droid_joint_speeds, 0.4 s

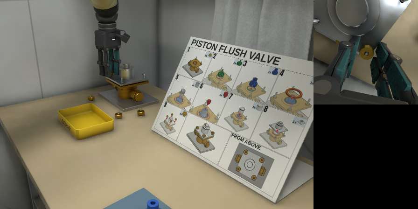R joints 110 -12 52 62 -49 -65 131, 810 280 109, 0 1 -100, -96 -30 0, 31. Torso joints 597. Camera 332 -757 437, 51 77 -38, 83 -55 0

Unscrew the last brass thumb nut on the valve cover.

[0.00, 0.00, 0.00, 0.00, 0.00, 0.00, 0.00, 0.88, 0.000]
